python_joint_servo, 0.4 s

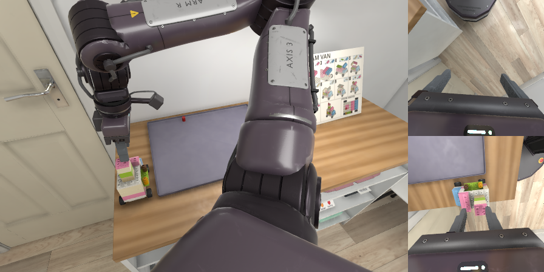R joints -19 126 33 122 -70 32 104, 420 -271 191, 9 8 -99, -68 74 0, 41. L joints 121 21 -115 93 -76 28 159, 504 90 140, 0 0 -100, 0 100 0, 110. Torso joints 629. Base. Head -63 43. Camera 93 -74 545, 33 -65 -68, -89 -45 0
right.servo_j([-0.334, 2.202, 0.581, 2.123, -1.220, 0.556, 1.808])
right.gripper.move(0.041)
left.servo_j([2.110, 0.372, -2.004, 1.620, -1.325, 0.485, 2.770])
left.gripper.move(0.110)
torso.move(0.629)
base.move(0.000, 0.000, 0.000)
head.move(-1.098, 0.752)

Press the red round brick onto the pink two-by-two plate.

right.servo_j([-0.172, 2.180, 0.284, 1.968, -1.230, 0.557, 1.723])
right.gripper.move(0.028)
left.servo_j([2.108, 0.371, -2.005, 1.619, -1.324, 0.484, 2.770])
